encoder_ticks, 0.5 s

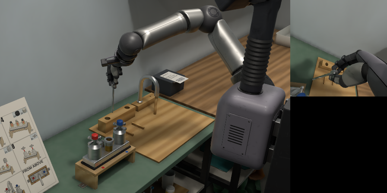R joints 131 20 64 99 -89 -87 107, 510 -28 289, -1 -1 -100, 80 -59 0, 8, tips 13 30 105, 20 50 105, 6 50 105, -8 36 48. Torso joints 772. Base. Camera -210 1127 928, 41 -79 -45, -87 -49 7
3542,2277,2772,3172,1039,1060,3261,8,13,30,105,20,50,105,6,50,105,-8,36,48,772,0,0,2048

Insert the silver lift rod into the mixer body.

3471,2115,2781,3116,1041,1071,3387,0,13,37,103,19,47,104,6,46,104,-8,36,48,772,0,0,2048
